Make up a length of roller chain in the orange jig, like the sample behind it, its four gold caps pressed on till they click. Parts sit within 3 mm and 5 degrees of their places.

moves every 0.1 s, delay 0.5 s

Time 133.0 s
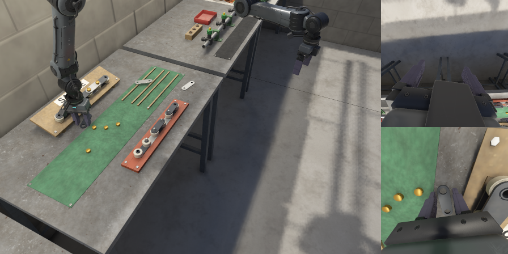C545 R381719469499600500400499508039e405577463 L628675521500600500435500424094e567629587

hold
R499501500
hold
hold
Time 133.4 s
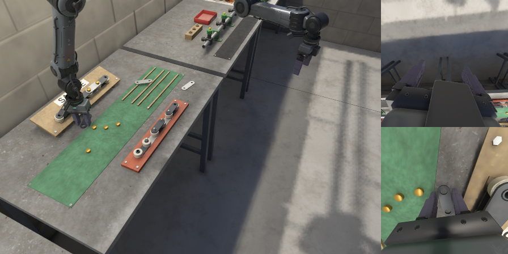C545 R381719469500600500400500508030e405577463 L628675521500600500435500424094e567629587

R499493500
R499483500
R499468499
R500456499
R501453499
R505458497
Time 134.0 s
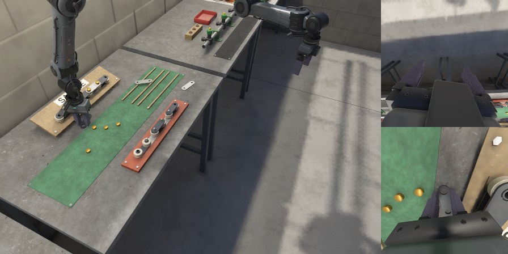C545 R381718469500600500400500508029e405576463 L628675521500600500435500424094e567629587

R518473489500502499500
R531489479500504499500
R540499474501505500500
R542503472501506500500
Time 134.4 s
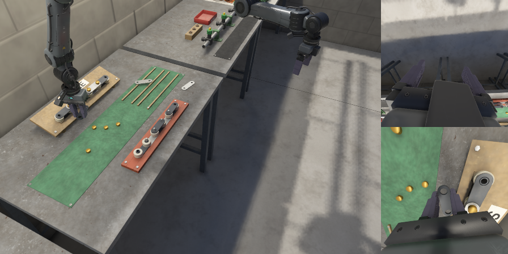C545 R381701468499600500400499508029e407561456 L628675520500600500435500424094e567629587

R542505471500507500500
R542506472500508500500
R543505472500507500500
R543505471500507500500
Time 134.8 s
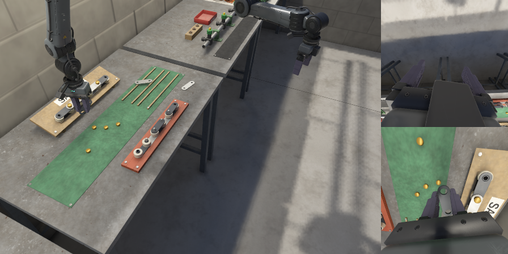C545 R393694461500600500401500513029e411551451 L628675521500600500435500424094e567629587

R542505471500507500500
R542506472500507500500
R542505472500507500500
R542505472500507500500
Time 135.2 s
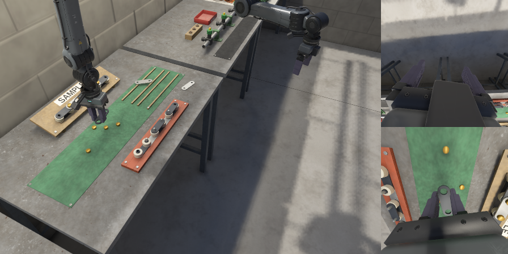C545 R413696449500600500403500524029e413550450 L628675521500600500435500424094e567629587

R542505472500506500500
R539505474500506500500
R528507481
R517509488
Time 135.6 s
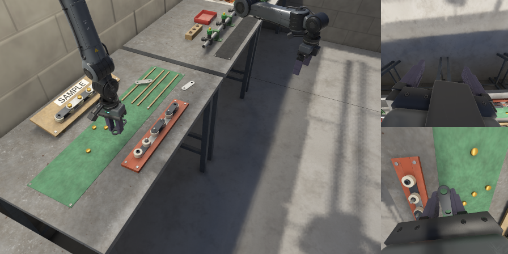C545 R432698437500600500406500534029e413557450 L628675521500600500435500424094e567629587

R508508495
R502505499
hold
R499501500500501500500
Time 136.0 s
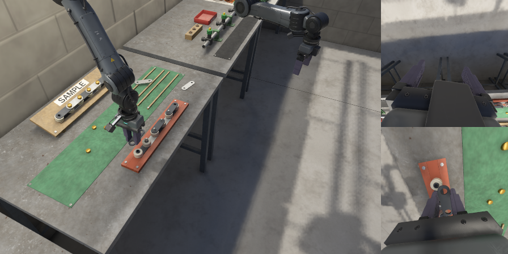C545 R448701426500600500409500542029e415569451 L628675520500600500435500424094e567629587

hold
hold
R500504500
R500508500
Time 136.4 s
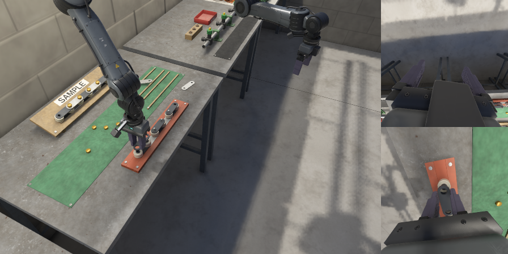C545 R450703425500600500409500542029e416573451 L628675521500600500435500424094e567629587

R501510500
R500511499
R500509500
R500506500
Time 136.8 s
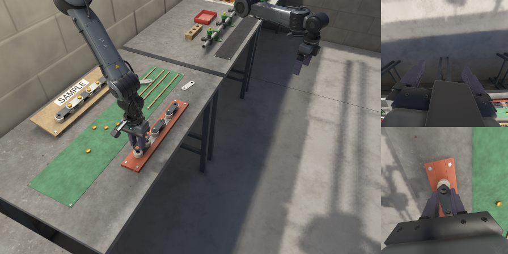C545 R450705425500600500410500543029e416574451 L628675520500600500435500424094e567629587

hold
hold
R499501500499500500510
hold
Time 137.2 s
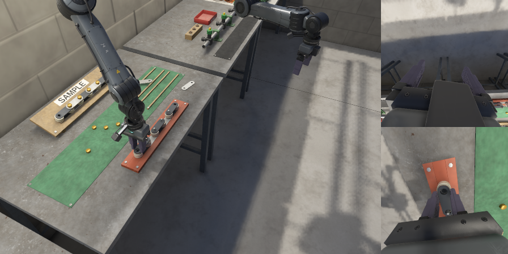C545 R450709425500600500410500543030e417578452 L628675521500600500435500424094e567629587

hold
hold
R500500500
hold
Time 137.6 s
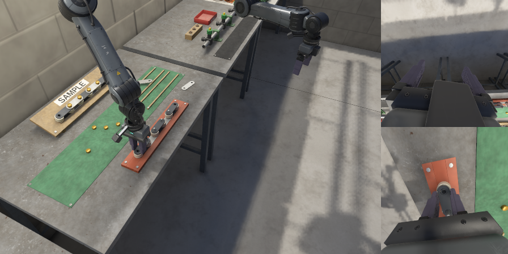C545 R450709425500600500409500542030e417578452 L628675521500600500435500424094e567629587

hold
R500492503
R499486510500501500500
R498487524500504500500
R497491540501506500500
R497497549501508500500
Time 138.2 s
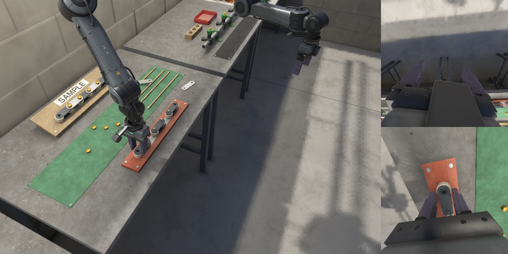C545 R450710425500600499409500543040e417578452 L628675521500600500435500424094e567629587

R497500550500510500500
R497501550500511500500
R496502549500512500500
R496502549500512500500
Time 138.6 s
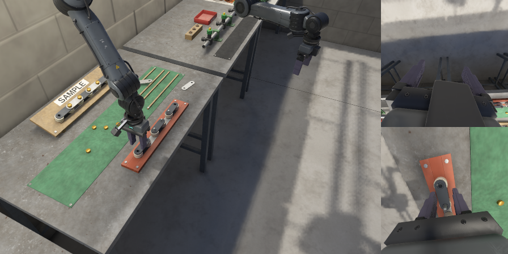C545 R450705432500600499411500546040e414570452 L628675520500600500435500424094e567629587

R496502551500511500500
R497502550500511500500
R497501550501511500500
R496501549500511500500
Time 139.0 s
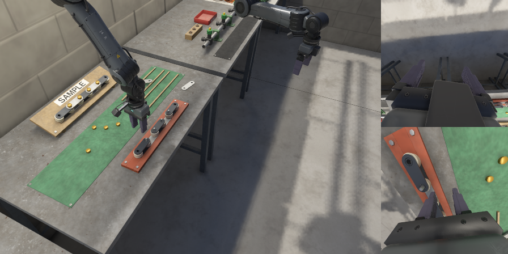C545 R447705457499600499421500561040e412568453 L628675521500600500435500424094e567629587

R496502550500511500500e496515510
R496502550500511499500
R497501549500511499500
R496501550500511500500
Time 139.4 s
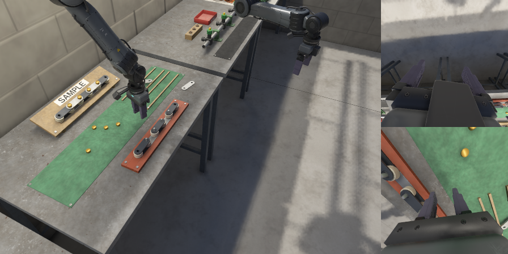C545 R445705477499600500431500573040e409571456 L628675521500600500435500424094e567629587

R497502550500511500500
R496502550500511500500
R496501549500511500500
R496501549500511500500
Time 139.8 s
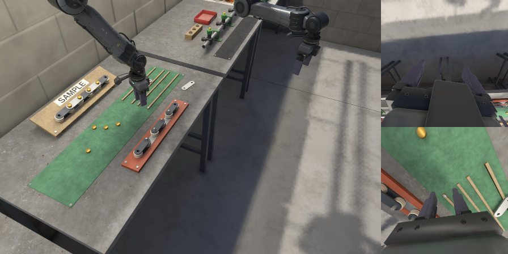C545 R443706499500600500445500583040e407578462 L628675521500600500435500424094e567629587

R497502549500510500500
R497503547500508500500
R497504542500506500500
R498507528
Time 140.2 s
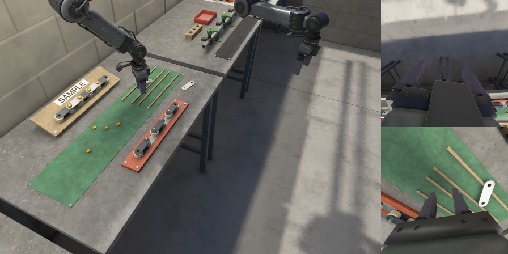C545 R441707524499600500462500593040e403588474 L628675521500600500435500424094e567629587

R499510513500501500500
R500507504
hold
R500500500
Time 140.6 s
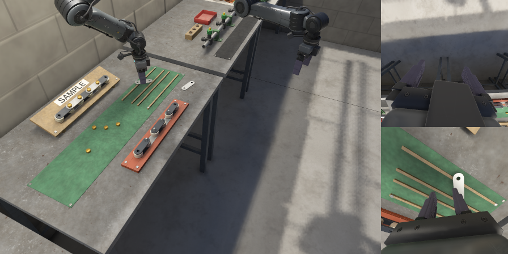C545 R439708544499600501474499597040e400598490 L628675521500600500435500424094e567629587

hold
hold
hold
R500504500
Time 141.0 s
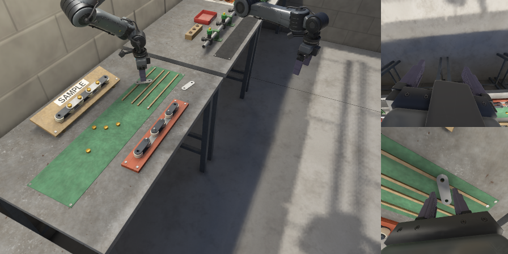C545 R438711548499600500475499597040e400600493 L628675521500600500435500424094e567629587

R500507500
R500510500
R500511500
R500509500
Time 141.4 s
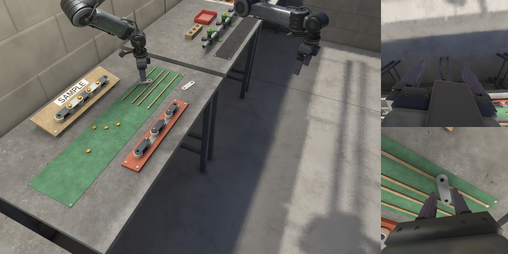C545 R438711548499600501475499597040e400600493 L628675521500600500435500424094e567629587

R500507500
hold
R501501499
R500500499500500500460
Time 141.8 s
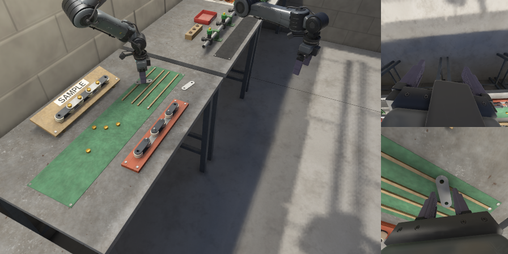C545 R438715548499600500475499597040e401602494 L628675521500600500435500424094e567629587

hold
hold
hold
hold
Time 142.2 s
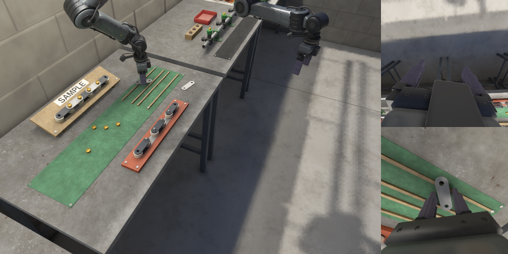C545 R438717548499600501475499597040e402602495 L628675521500600500435500424094e567629587

hold
hold
hold
R501493497
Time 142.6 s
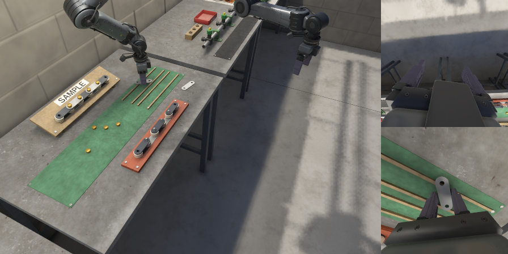C545 R438717548499600501475499597030e402602495 L628675521500600500435500424094e567629587

R502486492500499500500
R504485476500495500500
R506487461500492500500
R509490452500489499500
R509493451500487500500
R509495450500487500500
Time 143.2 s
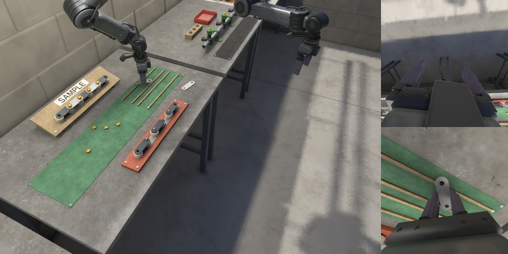C545 R439715547499600501475499597029e401601493 L628675521500600500435500424094e567629587

R509495450500487500500
R509495450500486500500
R509495450500486500500
R509495450500487500500
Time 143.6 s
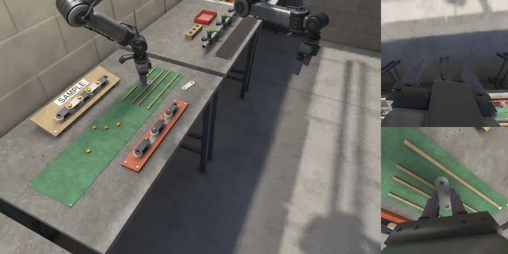C545 R442709530500600500462500592029e402592477 L628675520500600500435500424094e567629587

R508495450500487500500
R508495450500486500500
R509495450500486500500
R509495450500487500500
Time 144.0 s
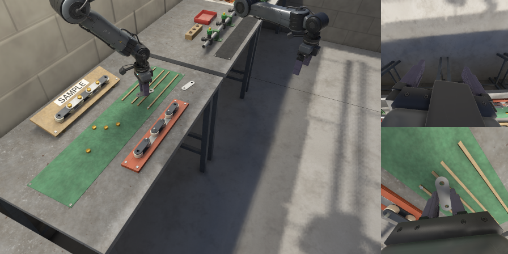C545 R447707505500600500441500581029e406582464 L628675521500600500435500424094e567629587

R509495450500487500500
R509495450500486500500
R509495450500487500500
R509495451500489500500
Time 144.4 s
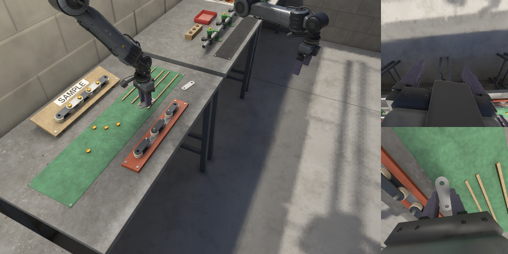C545 R451705485500600500427500568029e410574456 L628675521500600500435500424094e567629587

R508496454500491500500
R506500466500494500500
R504505480
R502507491499499500500
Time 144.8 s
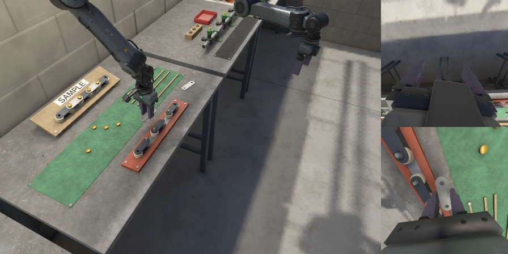C545 R456703460500600500413500550029e413570453 L628675521500600500435500424094e567629587

R500505497
hold
hold
hold
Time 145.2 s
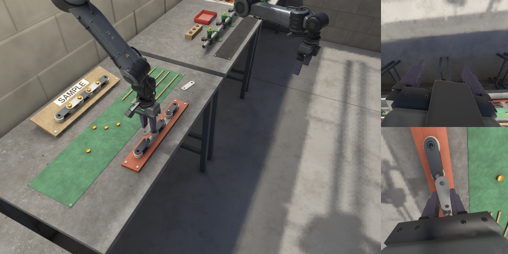C545 R459702445500600500409500542029e415572452 L628675520500600500435500424094e567629587

R500501500
R500504500
R501507500500500501500
R501510500
